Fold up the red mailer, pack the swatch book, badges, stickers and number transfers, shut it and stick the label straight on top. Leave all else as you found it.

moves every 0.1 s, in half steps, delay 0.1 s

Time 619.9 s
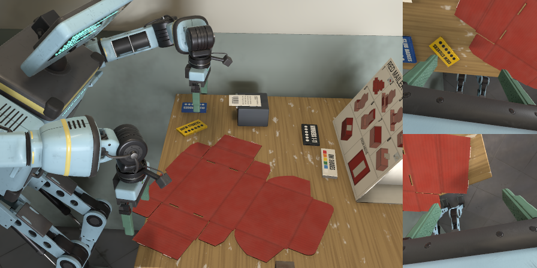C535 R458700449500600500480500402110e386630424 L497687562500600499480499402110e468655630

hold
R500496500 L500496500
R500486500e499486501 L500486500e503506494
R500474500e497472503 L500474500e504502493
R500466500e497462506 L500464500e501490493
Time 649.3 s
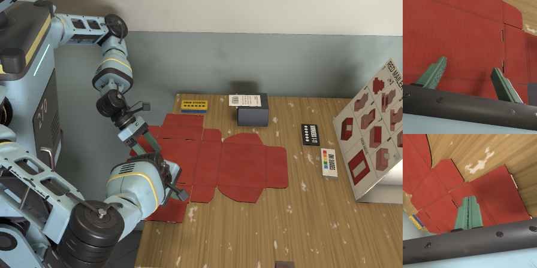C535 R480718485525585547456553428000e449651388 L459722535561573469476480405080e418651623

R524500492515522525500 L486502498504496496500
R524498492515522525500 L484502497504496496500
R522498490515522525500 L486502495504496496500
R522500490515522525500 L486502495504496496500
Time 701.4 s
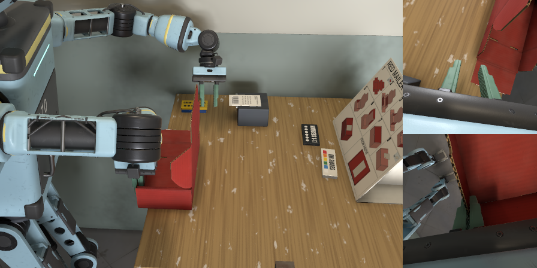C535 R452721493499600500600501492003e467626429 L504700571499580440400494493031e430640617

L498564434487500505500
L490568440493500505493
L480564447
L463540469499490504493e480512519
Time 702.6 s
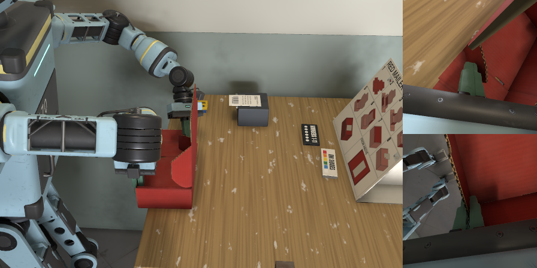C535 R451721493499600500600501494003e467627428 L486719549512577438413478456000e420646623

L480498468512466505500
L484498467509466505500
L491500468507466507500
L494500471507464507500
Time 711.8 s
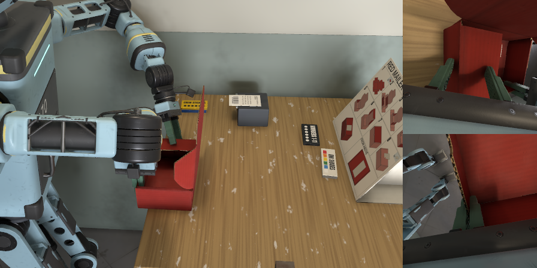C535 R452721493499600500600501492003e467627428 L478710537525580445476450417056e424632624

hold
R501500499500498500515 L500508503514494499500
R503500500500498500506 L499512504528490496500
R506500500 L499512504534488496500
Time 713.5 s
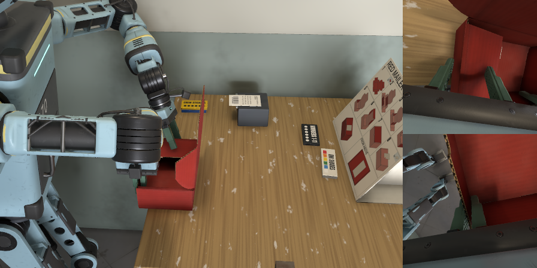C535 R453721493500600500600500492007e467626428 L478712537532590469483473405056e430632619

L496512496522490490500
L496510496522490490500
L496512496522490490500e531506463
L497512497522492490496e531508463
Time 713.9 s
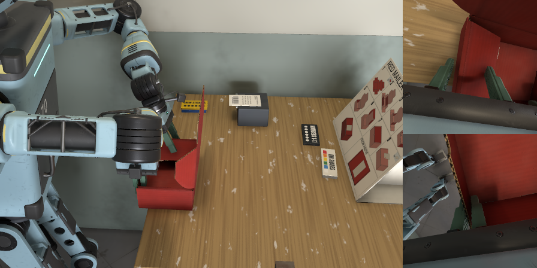C535 R453721493500600500600500492007e467627428 L477714537539591485489489401056e434634614

L497518500514494488500e516516477
R500500500 L499528504505498488495e501526493
L500526506499500489500e493524502
L500526506500500492500
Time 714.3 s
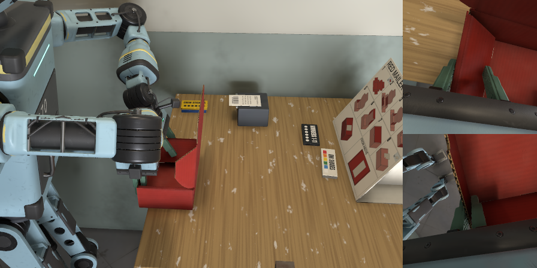C535 R453721493500600500600500492007e467626428 L477718537547588496492499400048e438637609

L502522504500500494500
L500520503
L500512503
L500504503500500500503
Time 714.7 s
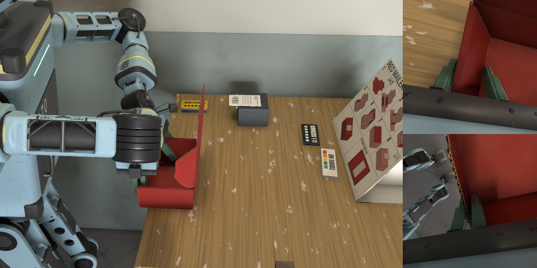C535 R453721493500600500600500492007e467626428 L477722538551586495493499400048e437641609

hold
L500502500501500501496
hold
hold
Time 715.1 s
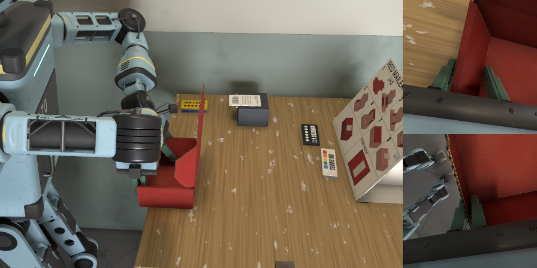C535 R453721493500600500600500492007e467626428 L477723538551586495493499400048e436642609

L500500500
hold
hold
L500498506501500499493
L502498513
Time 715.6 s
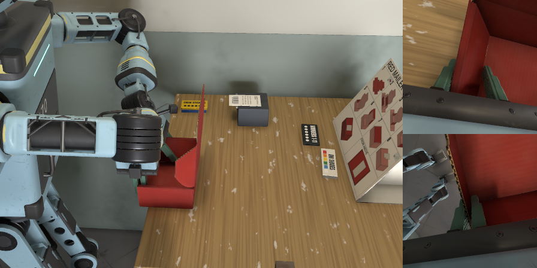C535 R453721493500600500600500492007e467626428 L477723538551586496493499400046e437642609

L502498515500500500493
L501498514
L499498510500500500493
hold
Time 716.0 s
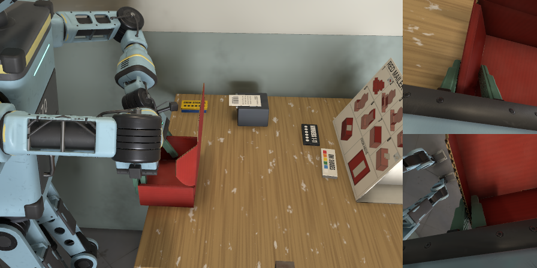C535 R453721493500600500600500492007e467626428 L477723541551586496493499400028e435641611

L501498501500500500493
L501496501
hold
L500498500503500500493
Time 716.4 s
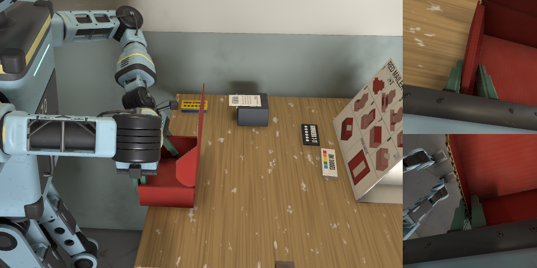C535 R453721493500600500600500492007e467626428 L477722542551586495492499400025e434640612

hold
L500500500
L500500500
L500500500500500500493
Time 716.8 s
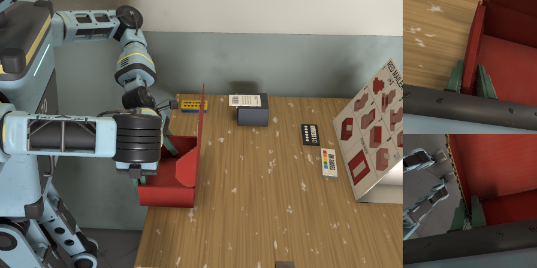C535 R453721493499600500600501492007e467626428 L477721542551586495492499400023e434640612

hold
L500502500503500500500
hold
L500500500503500500493
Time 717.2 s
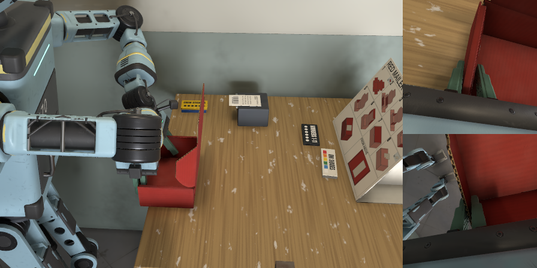C535 R453721493500600500600500492007e467626428 L477721542551586495492498400021e434640613

hold
hold
L500498500
L500496500503500500493
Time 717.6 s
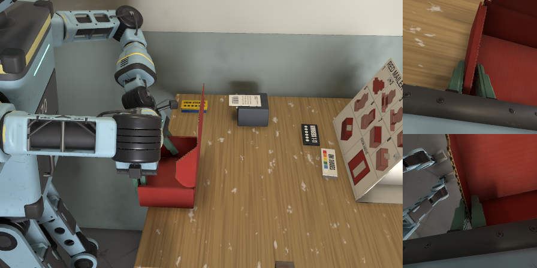C535 R453721493499600500600501492007e467626428 L477721542551586495493498400020e434640613

hold
hold
L501500501
L501500501500500500493
hold
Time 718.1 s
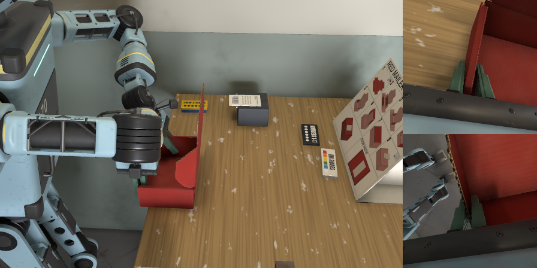C535 R453721493500600500600500492007e467626428 L477721542551586495493499400018e434640612

L499500501503500500500
hold
L500500500503500500494
hold
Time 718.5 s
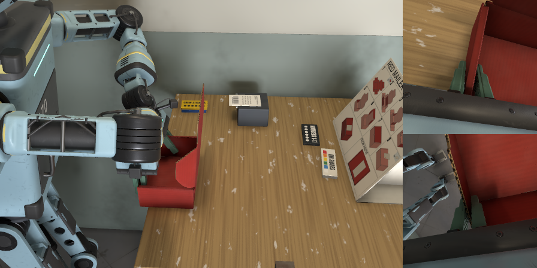C535 R453721493500600500600500492007e467626428 L477721542551586495493499400016e434640613

L500500500500500500492
hold
hold
hold
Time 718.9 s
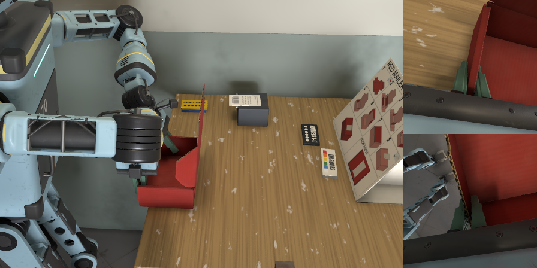C535 R453721493499600500600501492007e467626428 L477721542551586495493499400009e434640613

L500500500500500500497
L500500500500500500497
L500500500500500500497
L500498500500500500497
L500498500499500499497
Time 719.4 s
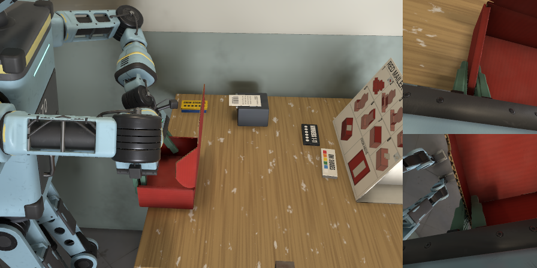C535 R453721493500600500600500492007e467626428 L477721542551586496493500400009e434640612

L501498499499500499497
L500498500500500500497
L500496500500500500497
L499498499499500501497
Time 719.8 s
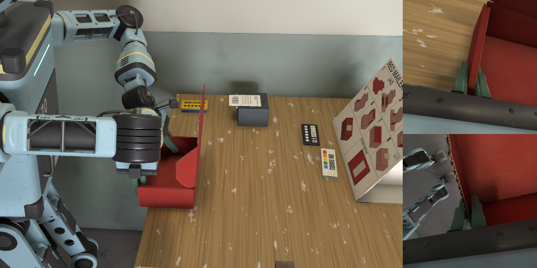C535 R453721493500600500600500492007e467626428 L477720542551586496493500400009e434640612

L500500500497500500497
L500500500499500499497
L500500500500500500497e504494498
L500500500500500500497
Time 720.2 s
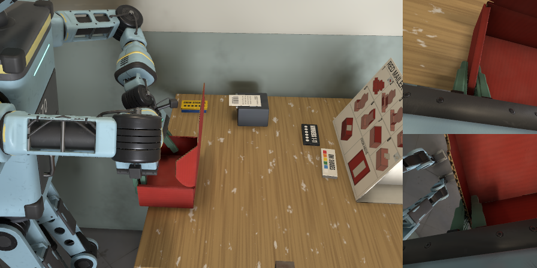C535 R453721493499600500600501492007e467626428 L477720542551586496493499400009e434640613

L501500499500500500497
R500500500500500500497
R500500500 L500504500
L499510501
